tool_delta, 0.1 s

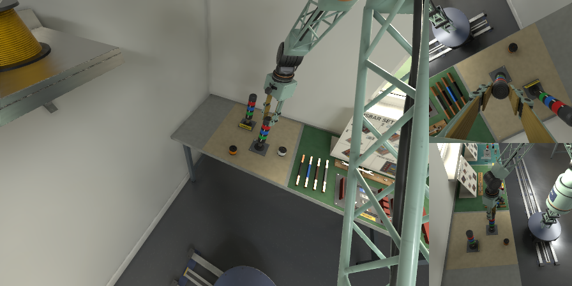R 299 617 691, 0 100 0, -45 0 90, 49. Camera 873, 0 77 64, 100 0 0

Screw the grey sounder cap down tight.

R500499500500500509494
